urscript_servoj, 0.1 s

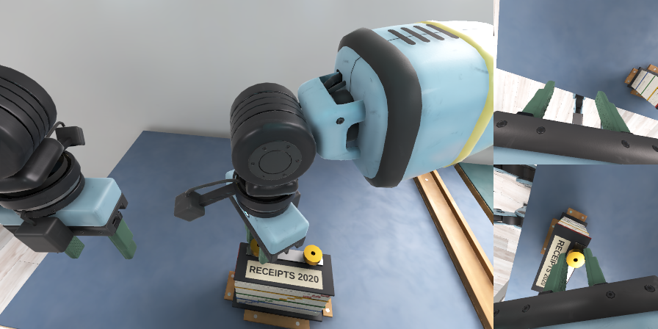R joints 143 17 -103 115 105 -76 155, 396 -20 899, 1 0 -100, 87 49 1, 26. L joints 123 52 -77 132 100 -99 -100, 380 201 921, 0 -1 -100, -2 -100 1, 66. Torso joints 332. Base. Head 0 44. Camera 220 0 1237, 72 0 -69, 0 -100 0
servoj([2.4887, 0.2977, -1.7943, 2.0078, 1.8297, -1.3277, 2.7036]) # right
rq_move(195) # right
servoj([2.1398, 0.9101, -1.3435, 2.3095, 1.7393, -1.7328, -1.7448]) # left
rq_move(103) # left
set_torso([0.332])
set_base([0.000, 0.000, 0.0000])
set_head([-0.0017, 0.7680])

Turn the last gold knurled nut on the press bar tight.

servoj([2.4736, 0.2988, -1.7785, 2.0089, 1.8202, -1.3415, 2.5626]) # right
rq_move(160) # right
servoj([2.1403, 0.9111, -1.3430, 2.3103, 1.7400, -1.7327, -1.7447]) # left
set_base([0.000, 0.000, -0.0003])
